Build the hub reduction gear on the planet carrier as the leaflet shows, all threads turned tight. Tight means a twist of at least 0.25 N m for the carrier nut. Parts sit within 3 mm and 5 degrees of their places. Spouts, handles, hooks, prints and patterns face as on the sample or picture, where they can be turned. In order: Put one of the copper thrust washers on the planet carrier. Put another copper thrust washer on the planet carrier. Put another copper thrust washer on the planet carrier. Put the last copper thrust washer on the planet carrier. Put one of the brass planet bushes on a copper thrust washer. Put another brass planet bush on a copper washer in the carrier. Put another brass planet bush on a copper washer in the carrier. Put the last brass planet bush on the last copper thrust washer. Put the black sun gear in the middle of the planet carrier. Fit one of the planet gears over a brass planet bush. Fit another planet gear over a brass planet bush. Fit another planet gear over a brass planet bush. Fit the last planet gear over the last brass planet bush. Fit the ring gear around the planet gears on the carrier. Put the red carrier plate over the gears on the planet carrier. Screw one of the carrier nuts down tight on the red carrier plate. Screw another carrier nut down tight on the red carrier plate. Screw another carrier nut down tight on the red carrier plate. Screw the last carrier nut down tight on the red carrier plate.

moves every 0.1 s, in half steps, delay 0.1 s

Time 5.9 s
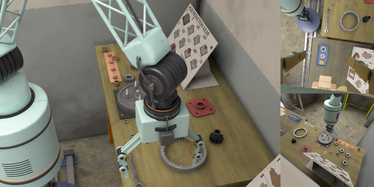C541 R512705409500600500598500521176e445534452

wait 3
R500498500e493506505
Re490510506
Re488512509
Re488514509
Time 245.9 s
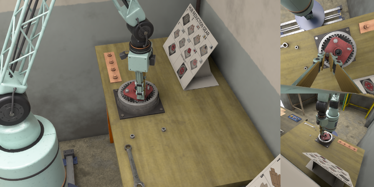C541 R498759555500600500527500596016e442574529

R499500496500580500500
R499500496500580500500
R497500497500578500500
R497500499500578500500
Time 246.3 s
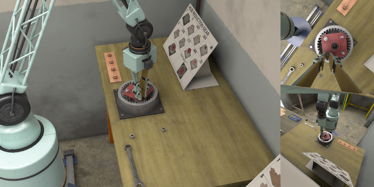C541 R498759554500600500578500562016e442574529

R497500499500578500500
R497500499500576500500
R497500499500576500500
R497500499500578500500
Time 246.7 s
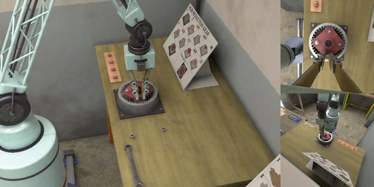C541 R497759554500600500600500507016e442574529

R498500501500578500500
R496500501500576500500
R498500501500576500500
R498500501500578500500
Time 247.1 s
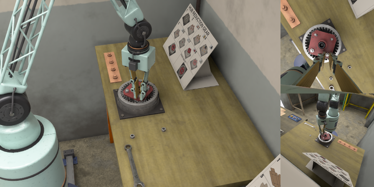C541 R496759554500600500587500450016e441573529

R499500503500578500500
R499500503500578500500
R499500503500578500500
R499500503500570500500
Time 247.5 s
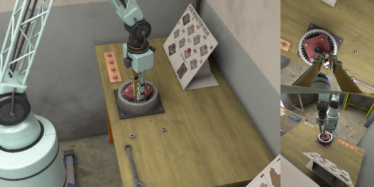C541 R496759555500600499544499410016e441573529

R501500502500540500500
hold
R500498500500504500500
hold
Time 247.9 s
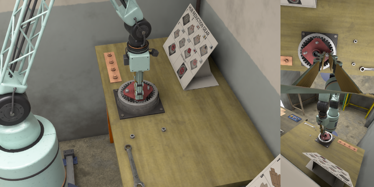C541 R496759555500600500514500401016e441573530

R500498500500502500510
R500498500500500500506
R499498498500490500500
R499500496500464500500
R498502494500440500500
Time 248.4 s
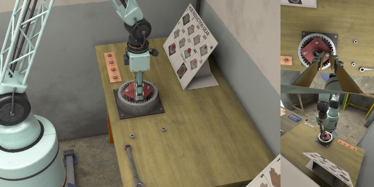C541 R496759555500600500517500401026e441573529

R499500496500432500500
R500498496500432500500
R503500497500434500500
R505502496500434500500
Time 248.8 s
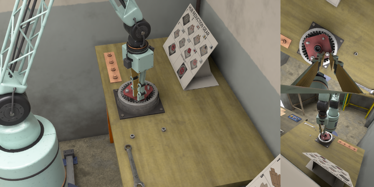C541 R495759554500600500561500421022e441573529

R504500500500432500500
R505500502500440500500
R503500501500468500500
R500500500500492500500
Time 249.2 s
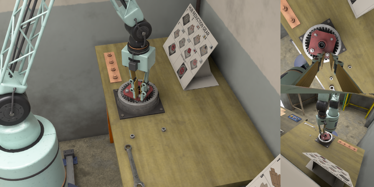C541 R497759554500600500592500460022e441573529

hold
hold
R500500500500500500486
hold
hold
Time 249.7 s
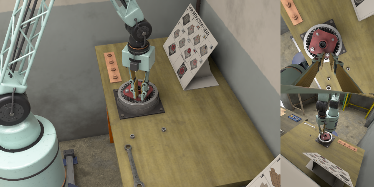C541 R497759554500600500593500464022e441573529

hold
hold
hold
hold
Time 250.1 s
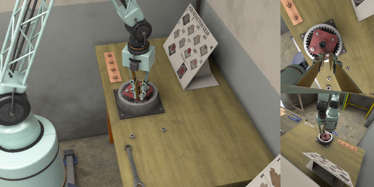C541 R497759554500600500593500464017e441573529

hold
R500500500500508500500
R498500501500536500500
R498500501500558500500
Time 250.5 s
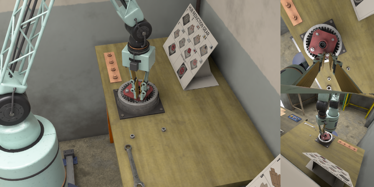C541 R496759554500600500592500462016e441573529

R499500503500560500500
R499500503500554500500
R499500503500550500500
R499500503500544500500
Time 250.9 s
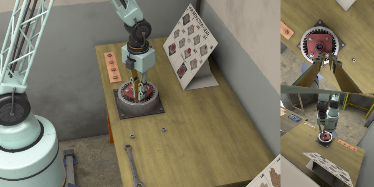C541 R496759554500600500570500429016e441573529

R500500500500528500500
hold
hold
R502500499500502500510
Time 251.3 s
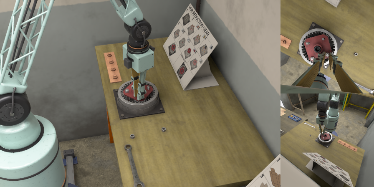C541 R496759555500600500556500417016e441573529

R501500497500498500506
hold
hold
R500500500500500500500
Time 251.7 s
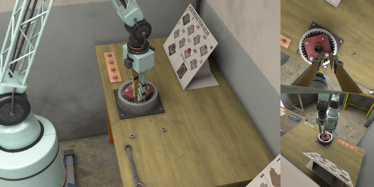C541 R496759554500600500557500418022e441573529

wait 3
R500480500
R505460496500498500500
R522456472500484500500
R544468447500468500500
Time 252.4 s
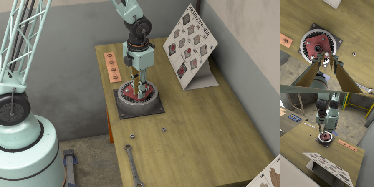C541 R496755554500600500557500418022e438571527

R553484432500452500500
R556496429498442501500
R558504428497438499500
R557508427497438499500
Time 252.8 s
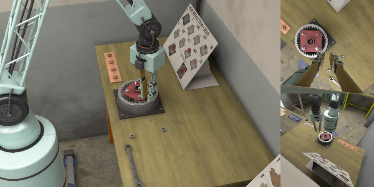C541 R507750541500600501581501442022e440571519

R554522430497436497500
R552540435497436497500
R541556450497442497500
R526566467497450497500
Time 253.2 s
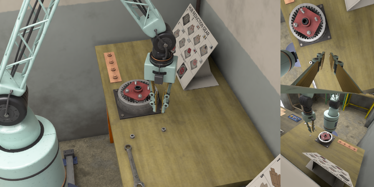C541 R519755526499600501599501486022e451575512

R511560485497466497500
R502544495497486497500
R498524501
hold
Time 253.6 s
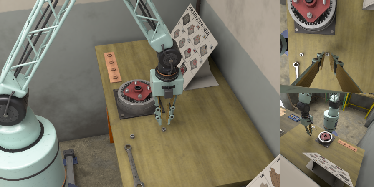C541 R523767521499600501599501512022e462582511

R500500500499500498500
hold
R500502500500500500504
R500512500
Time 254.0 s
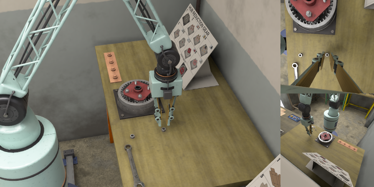C541 R522768521500600500599500512022e463582512

R502526499
R500532500
R500530500
R500522500
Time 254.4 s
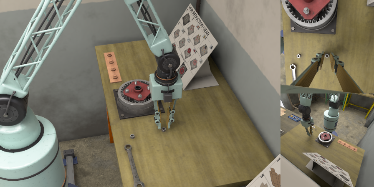C541 R523773521500600500599500512026e466585512

R500516500
hold
R500502500
hold
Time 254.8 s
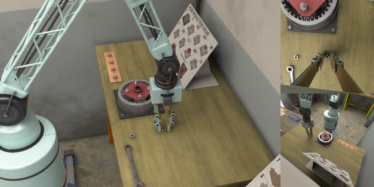C541 R523777521500600500599500512026e469587513

hold
R500500500500500500486
hold
hold
hold
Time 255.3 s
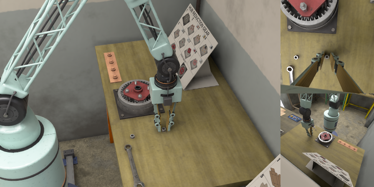C541 R523777521500600500599500512024e469587513

hold
hold
R500500500500500500495
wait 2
R500486500
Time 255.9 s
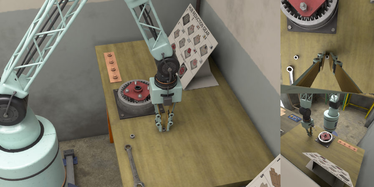C541 R523777521500600500599500512017e469587513

R500470500
R498444501
R499424503500498500500
R493410520500494500500
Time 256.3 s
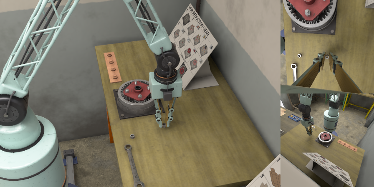C541 R522768521500600500599500513017e464583512

R489416543498488501500
R478438571499482503500
R471464591501476502500
R468484602501470502500
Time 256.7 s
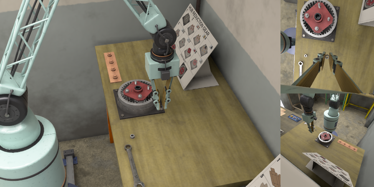C541 R519751533501600499597499523017e448574515

R467492605503468503500
R468500607503470503500
R467502603505476502500
R469506598505482502500
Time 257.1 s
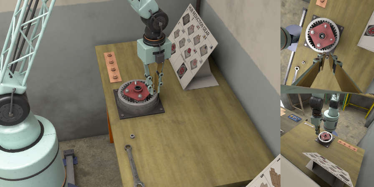C541 R512750555501600498590500544017e443574526

R473510585505488502500
R480522559
R488526530
R496520512
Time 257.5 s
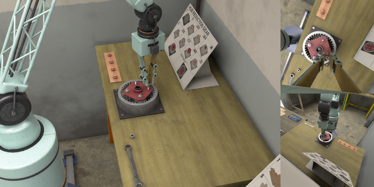C541 R506753571500600498586501550017e442575535

hold
hold
hold
R500502500
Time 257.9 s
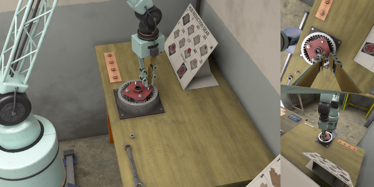C541 R506754571500600500586500550017e443576536

R500506500
R500510500
R500510500
R500508500
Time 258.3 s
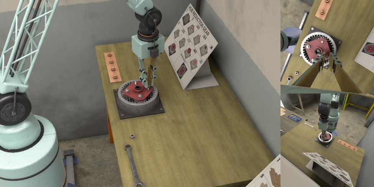C541 R506756571500600500586500550017e444577537

R500508500
R500508500
R500510500
hold
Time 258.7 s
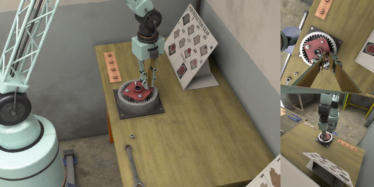C541 R506758571500600500586500550017e445577537

R500504500
R500500500
hold
hold
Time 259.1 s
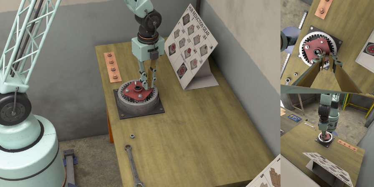C541 R506758571500600500586500550017e446578538

R503500501500532500500
R503502501500564500500
R503502501500576500500
R504500500500576500500
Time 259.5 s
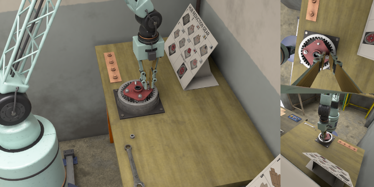C541 R507759572500600500598500521017e446578538

R504500499500576500500
R504500499500574500500
R504500499500574500500
R504500499500576500500
